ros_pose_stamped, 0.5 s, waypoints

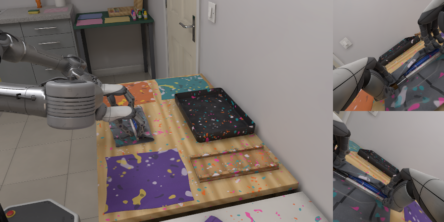R 584 -99 835, 35 2 -94, 94 0 35, 12, tips 16 36 135, 25 64 135, 6 64 135, -11 64 131. L 572 83 830, 35 -2 -94, -94 0 -35, 12, tips 16 -36 134, 24 -65 135, 7 -65 135, -11 -64 131. Base. Camera 524 -1008 1427, 17 85 -49, 97 -22 -4
right_pose: {position: {x: 0.5837, y: -0.0990, z: 0.8348}, orientation: {x: 0.696, y: 0.695, z: 0.134, w: 0.119}}
right_gripper: {position: 0.0120}
right_thumb: {thumb_x: 0.0161, thumb_y: 0.0360, thumb_z: 0.1346}
right_index: {index_x: 0.0246, index_y: 0.0639, index_z: 0.1354}
right_middle: {middle_x: 0.0064, middle_y: 0.0644, middle_z: 0.1353}
right_ring: {ring_x: -0.0114, ring_y: 0.0643, ring_z: 0.1313}
left_pose: {position: {x: 0.5716, y: 0.0829, z: 0.8300}, orientation: {x: -0.694, y: 0.698, z: -0.131, w: 0.120}}
left_gripper: {position: 0.0123}
left_thumb: {thumb_x: 0.0162, thumb_y: -0.0363, thumb_z: 0.1343}
left_index: {index_x: 0.0244, index_y: -0.0650, index_z: 0.1351}
left_middle: {middle_x: 0.0066, middle_y: -0.0646, middle_z: 0.1350}
left_ring: {ring_x: -0.0111, ring_y: -0.0644, ring_z: 0.1312}
base: {forward: 0.0000, left: 0.0000, turn_left: 0.000}

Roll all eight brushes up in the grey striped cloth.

right_pose: {position: {x: 0.5852, y: -0.0976, z: 0.8485}, orientation: {x: 0.698, y: 0.704, z: 0.106, w: 0.077}}
right_gripper: {position: 0.0194}
right_thumb: {thumb_x: 0.0161, thumb_y: 0.0328, thumb_z: 0.1344}
right_index: {index_x: 0.0247, index_y: 0.0682, index_z: 0.1355}
right_middle: {middle_x: 0.0064, middle_y: 0.0682, middle_z: 0.1352}
right_ring: {ring_x: -0.0114, ring_y: 0.0688, ring_z: 0.1313}
left_pose: {position: {x: 0.5737, y: 0.0815, z: 0.8441}, orientation: {x: -0.701, y: 0.701, z: -0.104, w: 0.078}}
left_gripper: {position: 0.0213}
left_thumb: {thumb_x: 0.0149, thumb_y: -0.0309, thumb_z: 0.1342}
left_index: {index_x: 0.0247, index_y: -0.0701, index_z: 0.1351}
left_middle: {middle_x: 0.0066, middle_y: -0.0699, middle_z: 0.1350}
left_ring: {ring_x: -0.0111, ring_y: -0.0706, ring_z: 0.1312}
base: {forward: -0.0001, left: 0.0000, turn_left: 0.000}
